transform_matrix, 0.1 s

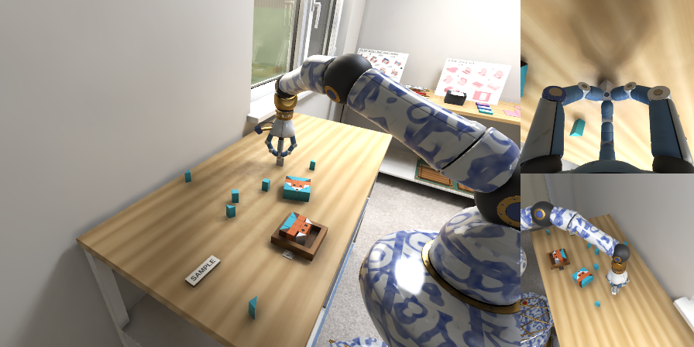R 594 -315 33, 0 0 -100, 38 -92 0, 12, tips 0 -15 133, 13 7 133, -12 7 133. Base. Camera 247 479 489, 40 -75 -52, -87 -50 5
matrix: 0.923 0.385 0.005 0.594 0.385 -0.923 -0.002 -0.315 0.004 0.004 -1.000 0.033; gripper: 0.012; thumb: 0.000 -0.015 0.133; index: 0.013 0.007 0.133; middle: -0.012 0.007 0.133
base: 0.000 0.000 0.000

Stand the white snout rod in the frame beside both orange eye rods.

matrix: 0.911 0.413 0.005 0.591 0.413 -0.911 -0.002 -0.311 0.004 0.004 -1.000 0.035; gripper: 0.000; thumb: 0.000 -0.014 0.132; index: 0.011 0.006 0.132; middle: -0.009 0.005 0.131
